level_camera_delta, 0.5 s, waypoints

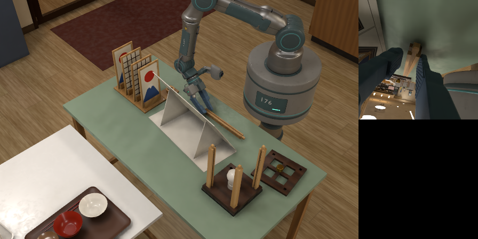R 136 1441 1483, 48 71 -52, 73 0 68, 28. Base. Camera 1467, 0 71 70, 100 1 0

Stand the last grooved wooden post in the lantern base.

R499502498500500501482 B500500500
